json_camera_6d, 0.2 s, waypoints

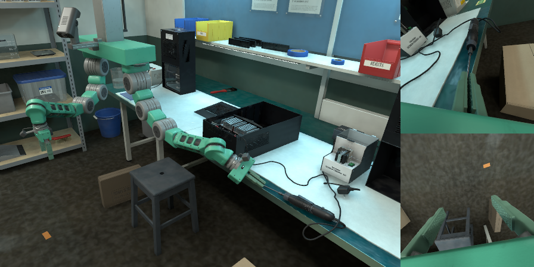R -791 100 1495, -1 90 44, -69 -32 65, 104. L 252 205 1126, 79 59 -15, -60 72 -35, 4. Base. Camera 1454, 1 -90 -44
{"right": {"position": [-0.791, 0.100, 1.495], "rotation": [-0.724, 0.295, -0.623, -0.689, -0.325, 0.648], "gripper": 0.104}, "left": {"position": [0.252, 0.205, 1.126], "rotation": [0.097, -0.363, -0.927, -0.601, 0.721, -0.345], "gripper": 0.004}, "base": [0.000, 0.000, 0.000]}

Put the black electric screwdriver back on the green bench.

{"right": {"position": [-0.790, 0.100, 1.494], "rotation": [-0.724, 0.295, -0.623, -0.689, -0.325, 0.648], "gripper": 0.104}, "left": {"position": [0.276, 0.214, 1.109], "rotation": [0.117, -0.364, -0.924, -0.587, 0.726, -0.360], "gripper": 0.000}, "base": [0.000, 0.000, 0.000]}
